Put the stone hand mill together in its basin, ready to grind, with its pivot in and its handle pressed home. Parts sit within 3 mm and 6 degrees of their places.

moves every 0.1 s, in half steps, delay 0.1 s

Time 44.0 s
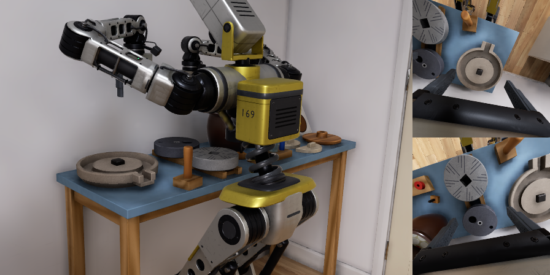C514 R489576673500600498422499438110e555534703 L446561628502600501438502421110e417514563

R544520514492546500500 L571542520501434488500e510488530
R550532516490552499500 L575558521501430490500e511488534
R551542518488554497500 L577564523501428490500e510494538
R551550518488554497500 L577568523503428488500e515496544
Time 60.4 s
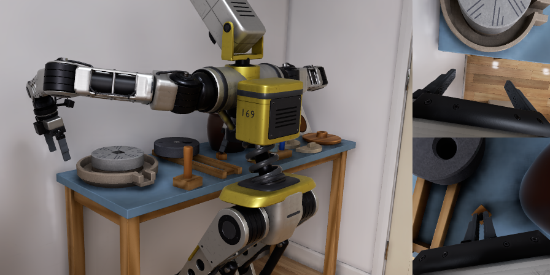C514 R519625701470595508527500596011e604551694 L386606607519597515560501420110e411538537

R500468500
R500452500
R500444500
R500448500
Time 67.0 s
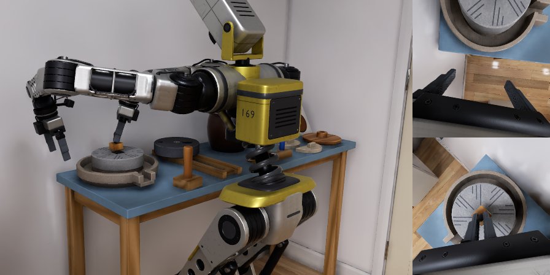C514 R424602641470595495482500598011e506547676 L386606607519597515560501420110e411537538

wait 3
R502504501
R502508499498500499500
R502514501
R500518500
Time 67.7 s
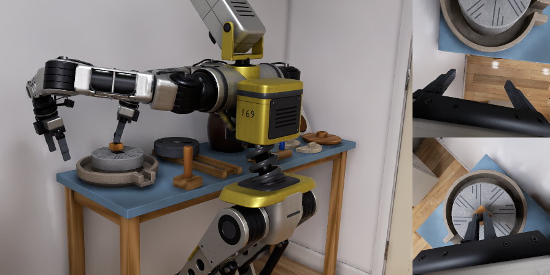C514 R425603641470595494482501598011e506548676 L386606607519597515560501420110e411537538

R500522500
R501524498
R501532498500500500500
R499536498
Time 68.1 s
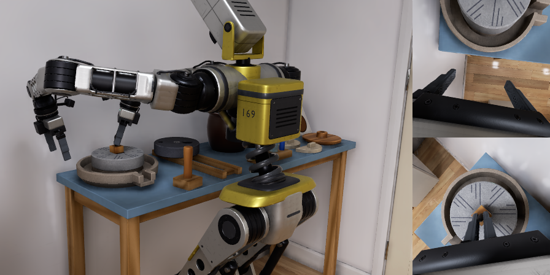C514 R425605641468595495483500599011e506549677 L387606607519597515560501420110e411537538

R497538497
R497540497
hold
hold
R497538497
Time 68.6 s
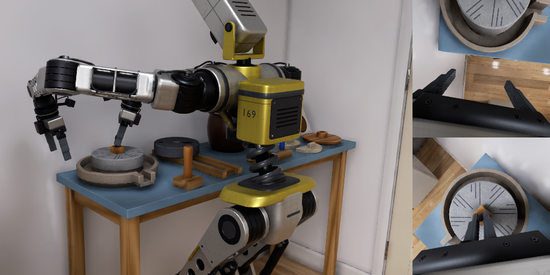C514 R425606641467594495483500599011e507549677 L387606607519597515560501420110e411537538

R497536497
R497528497
R496520499
R494508498
R494496498
R494486498
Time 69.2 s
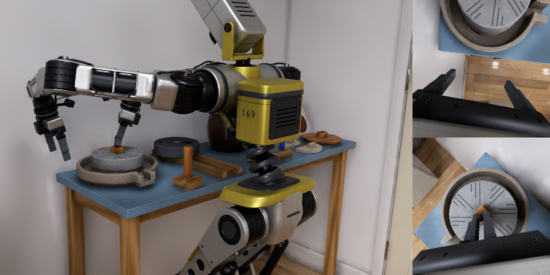C514 R425605641469595494483500599011e506548676 L386606607519597515560501420110e411537538

R495480496
R500486500
R500494500
R500498500
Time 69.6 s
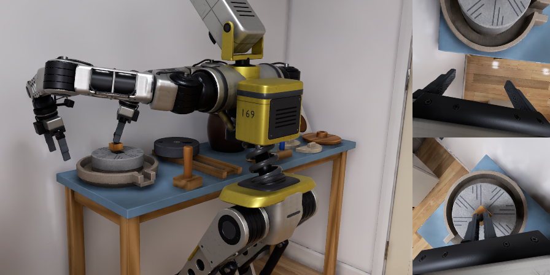C514 R424602641469595494483500599011e506547676 L386606607519597515560501420110e411537538

hold
hold
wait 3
R502504501501500498500
R502508501
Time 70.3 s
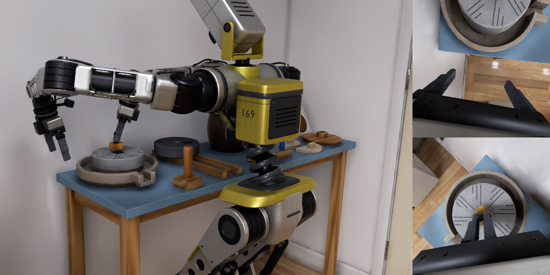C514 R425602641470595494483500599011e506547676 L386606607519597515560501420110e411537538

R502514501
R500518500
R500522500
R500524500
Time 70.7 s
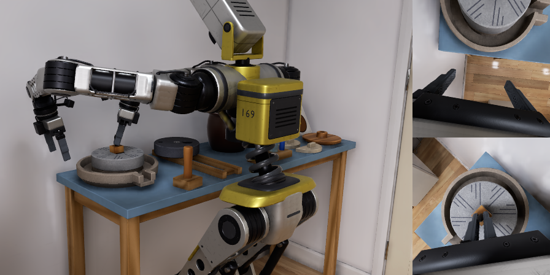C514 R425605641470595495483500599011e506548676 L386606607519597515560501420110e411537538

R501532498
R501538498
R499540498
R498540499
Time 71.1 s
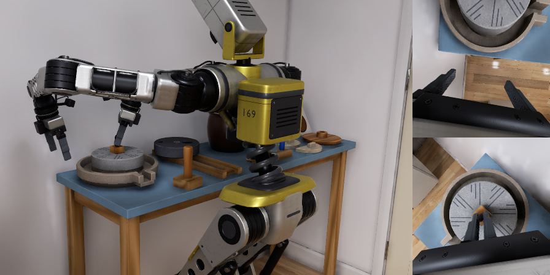C514 R425605641468594495483500599011e506549677 L387606607519597515560501420110e411537538

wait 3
R499536498
R499528498
R496520499
R496508499
R496496499
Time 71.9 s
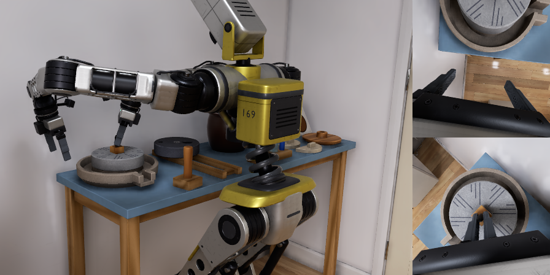C514 R425605641469595495483500599011e506548676 L386606607519597515560501420110e411537538

R497488497
R497482497499500502500
R500486500
R499492502
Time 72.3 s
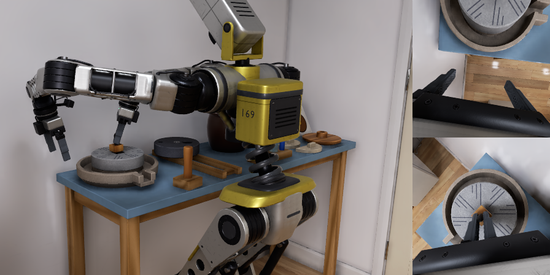C514 R424603641470595494483500599011e506547676 L386606607519597515560501420110e411537538

hold
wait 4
R501500498
hold
hold
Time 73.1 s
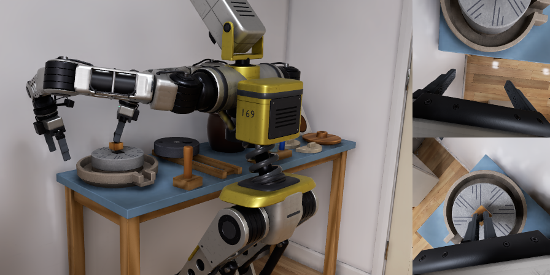C514 R424602641470595494483500599011e506547676 L386606607519597515560501420110e411537538

hold
R502500501
R504500501501500502500
R506502502501500504500
R508502500500500506500
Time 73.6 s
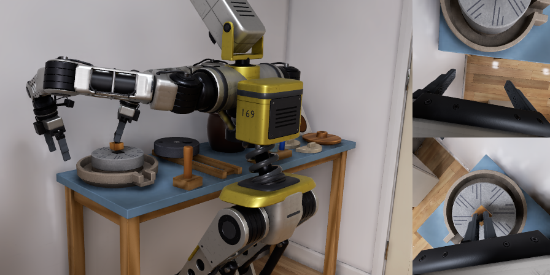C514 R425602641468595495483500599011e507547677 L386606607519597515560501420110e411537538

R506506502e506498508
R502512501e503500503
R500518500e500506500
R500524500e502510501
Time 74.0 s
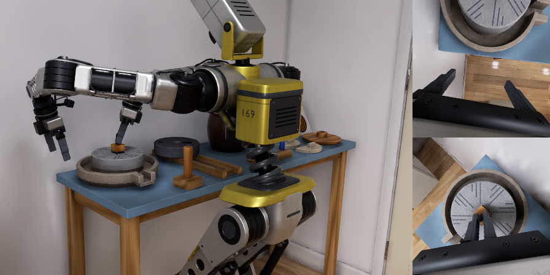C514 R426605641466594495483499598011e508547678 L386606607519597515560501420110e411537538

R500524500
R500524500
R500522500
R500518500
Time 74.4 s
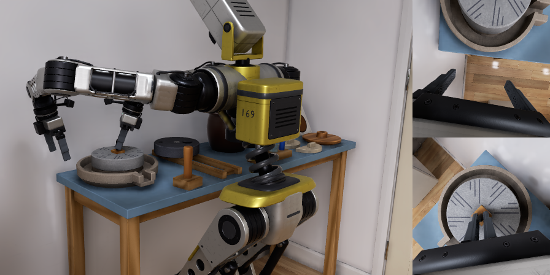C514 R426610641466594495483499599011e507550678 L386606607519597515560501420110e411537538

R500512500
R500506500
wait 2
R500502500500502500523
hold
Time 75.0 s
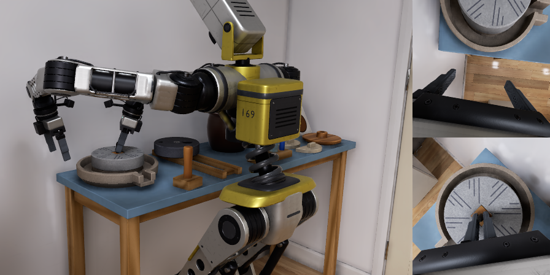C514 R426611641466594495483499599011e507550678 L386606607519597515560501420110e411537538

hold
hold
R501496498 L503500503
R501486498 L508500508
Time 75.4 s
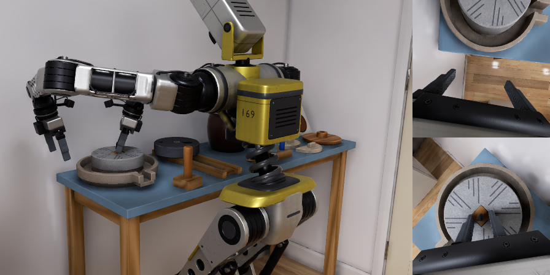C514 R426611641466594495484499599034e507550678 L386606607519597515560501420110e411537538

R505466505500498500500 L521500522500498500500
R514442518500494500500 L542500545501496498500
R528432541500490500512 L561500566502494499500
R549438563501484498500 L574500578502492499500
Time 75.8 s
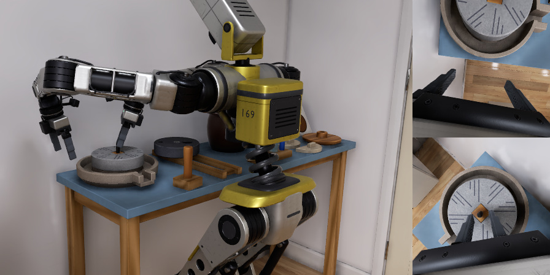C514 R428602643466594494480499598034e512545682 L393606614519597516562501422110e411536542

R565456582501478496526 L580500584501492498500e496482559
R572476592501474496500 L583498589501492498500
R575492597501474496515 L583498589502492499500
R575500595502474494500 L584500587503492497500
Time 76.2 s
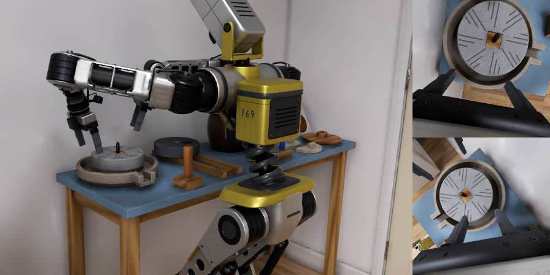C514 R442594662469595490464499593073e529543695 L410606633519597518567501426110e410533556

R575504595504474495515 L582500587503492497500e511488582
R575506597503474497500 L581500589502492499500
R577514598501474496514 L582498587502492499500
R577526598501474496500 L582498587502492499500
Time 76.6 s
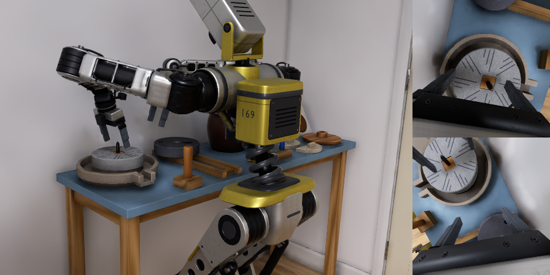C514 R459595683474596486447498585103e546545702 L429606652519596520571500430110e414531575

R575536595504474495506 L582500587502492499500
R575540597504476495500 L582500587502492499500e542498588
R572542592501476496500 L577500581502494499500e546502583
R568542585501478496500 L570500575502494499500e547502571
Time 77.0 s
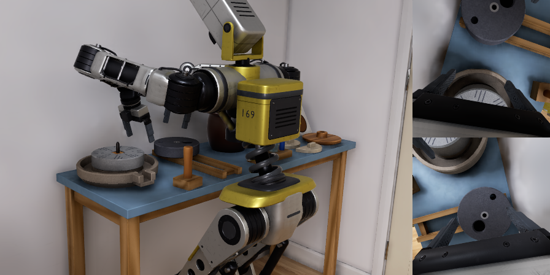C514 R475602704480596483432499573110e559550704 L447606671519596522575500434110e422531594

R556540569503480497500 L558502562501494498500
R541536553502486499500 L542504545501496498500
R526530534502492499500 L526514528502498499500
R512522518501496498500 L513532514
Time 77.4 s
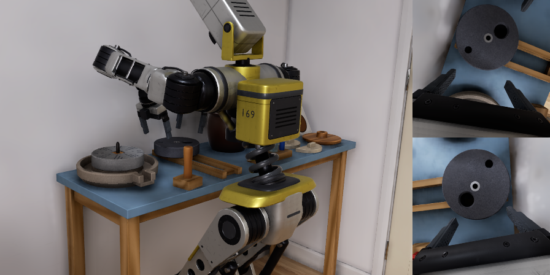C514 R486611718484597481423500564110e563553704 L458607683520595523578500437110e430533604

R504514507 L505536505
R501508502500498500500 L499526502
L500512500
L500504500
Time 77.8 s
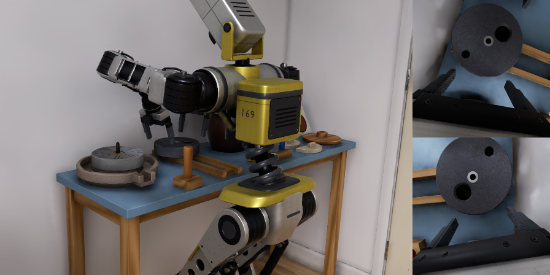C514 R488614720485597481422500562110e563554704 L459613684520595524578500437110e431536606

hold
hold
R499502498500502500500 L500504500
R499506498 L502510501
R501520498 L502522501
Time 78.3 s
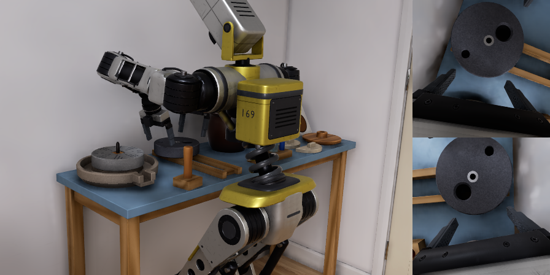C514 R487614719485597481422500563110e563554704 L459614685520595524578500437110e431537606

R501532498 L502532501
R498538499 L501538502
R498536499 L501538502
R497528497 L501528502
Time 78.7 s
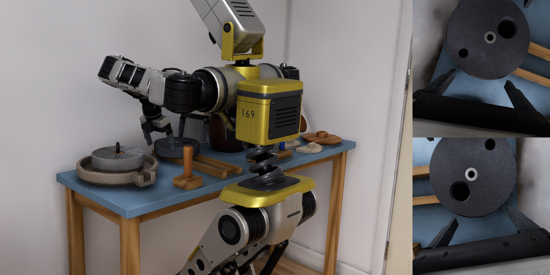C514 R487621719485597481422500563110e562557704 L460621685520595524578500437110e431542607

R495516495 L503516505
R494506492 L506506508
R491502487 L510500509
R486500482497498503500 L515498512503500497500
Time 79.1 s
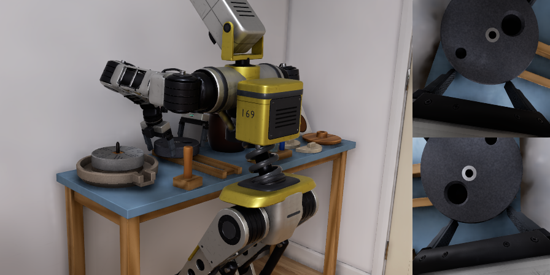C514 R486624718485597481422500563110e561558704 L461624686520595524578500437110e433543609

R480500476495496505500 L520496516505502495500
R475498470494496507500e492498500 L526496520508502494500
R470498465492496508500 L529494523508504494500
R468492464 L530488525510504492500
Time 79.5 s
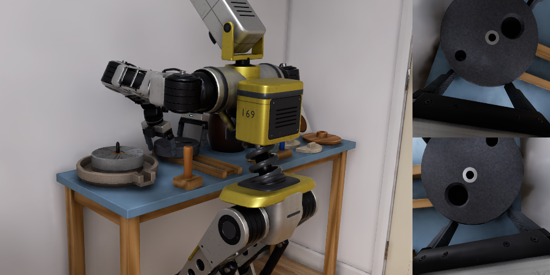C514 R486624718485597481422500563110e561557704 L461624686520595525578500438110e433544609

R466486464491494510500 L530482527
R466478466 L530476527513502491500
R466470466490496512500 L527468528
R466460466 L528454526
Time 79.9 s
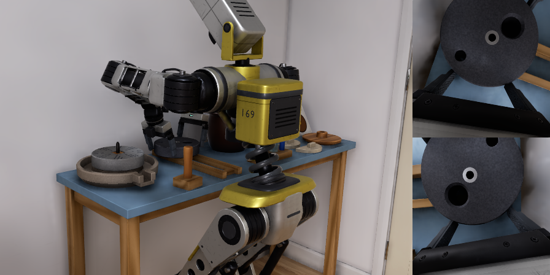C514 R486624718485597481422500563110e561557704 L461624686519595524578500438110e433543609

R470450467 L532442527
R472444467 L532438527
R470440465 L530436525
R470444465 L530440525
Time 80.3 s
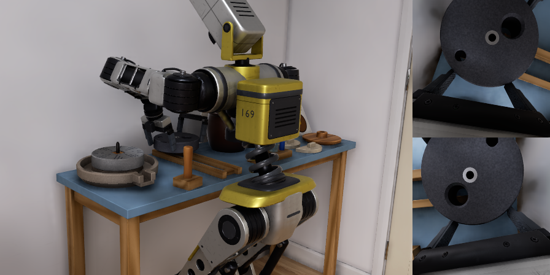C514 R486617718485597481422500563110e562554704 L460617687519595524578500437110e432539608

R470452467 L530446525
R472464467 L530458525
R470470467 L530466527
hold
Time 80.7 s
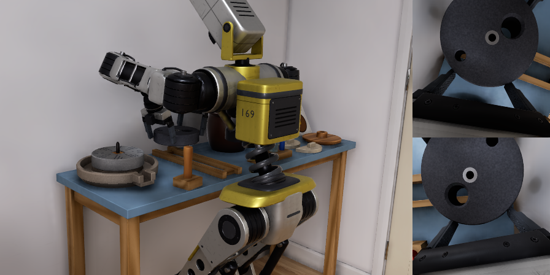C514 R486612718485597481422500563110e562552704 L460612687519595524578500437110e432537607

hold
hold
R469480462 L529474523
R466478457 L524472517
R457472447 L515466506515504492500
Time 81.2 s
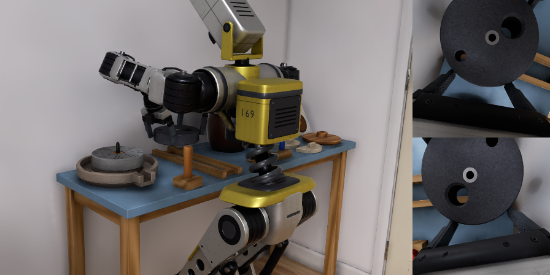C514 R486611717485597481422500563110e562552704 L460612686519595524578500437110e431536606

R448464434490498512500 L504460495e478482473
R437456418 L491452479515506492500e469472456
R429450406490500512500 L482446468515506492500
R424448398490500512500 L476444460513508491500
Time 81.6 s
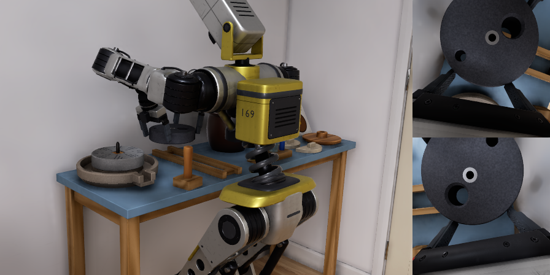C514 R480607709485597482423500564110e558550704 L454608679520595524577500436110e425531597

R423446396490500512500 L474444458513508491500
R423446396490500512500 L472444457513508491500
R423446396490500512500e444480491 L472444457
R425450396490500514500e445478487 L473448455513508491500e482494460
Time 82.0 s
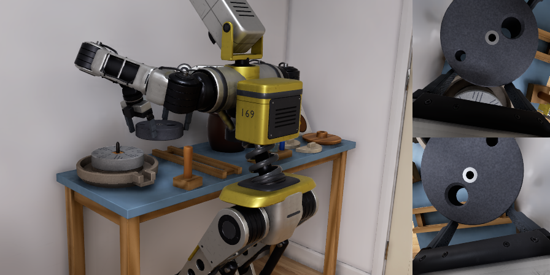C514 R469600694484597482426500567110e548547703 L442601664521595523575500433110e417528581

R425452394490502514500e444484485 L473452455512508493500e478496428
R511502511500498500500 L512502510500498500500e502502509
hold
hold
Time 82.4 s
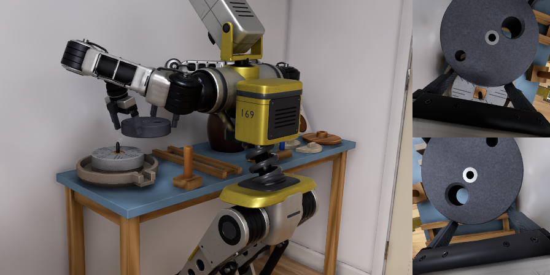C514 R465598689486598484427501568110e546545702 L437598659520596521574500433110e416527580

hold
hold
hold
R501502502
